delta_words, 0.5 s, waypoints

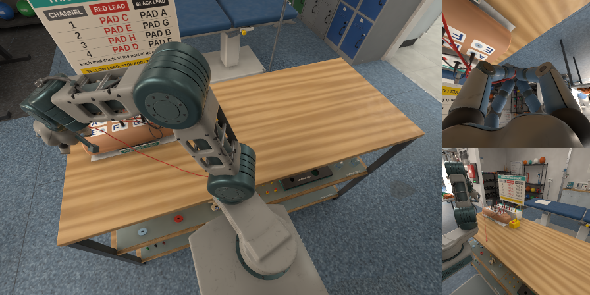R -470 499 379, -51 80 31, -85 -41 -34, 12, tips 0 -17 157, 12 0 154, 0 14 155, -18 0 157. Base. Head -18 56. Camera 1526, 0 83 56, 100 0 0

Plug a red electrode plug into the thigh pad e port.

R right 14 up 8 away 60 tipaway 21 ccw 17 tipright 20 close 3t500502499i500500500m500500500r505500498 B500500500 E501500
